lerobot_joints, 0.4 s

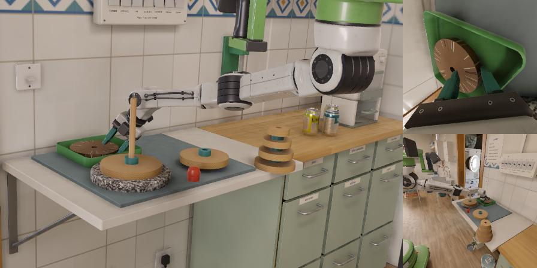R joints -10 70 -79 35 76 -45 -100, 1045 353 49, 35 46 -82, -51 -64 -58, 50. Torso joints 513. Base. Camera -682 730 586, 90 -36 -26, -35 -93 7
{"j1.pos": -9.8, "j2.pos": 69.8, "j3.pos": -79.4, "j4.pos": 34.9, "j5.pos": 76.2, "j6.pos": -44.5, "j7.pos": -100.1, "grip.pos": 53, "t1.pos": 512.8, "forward.pos": 0.0, "left.pos": 0.0, "turn_left.pos": 0.0}

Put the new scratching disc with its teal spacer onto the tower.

{"j1.pos": -1.4, "j2.pos": 70.0, "j3.pos": -84.8, "j4.pos": 50.0, "j5.pos": 71.8, "j6.pos": -45.7, "j7.pos": -90.0, "grip.pos": 53, "t1.pos": 514.8, "forward.pos": 0.0, "left.pos": 0.1, "turn_left.pos": 0.0}
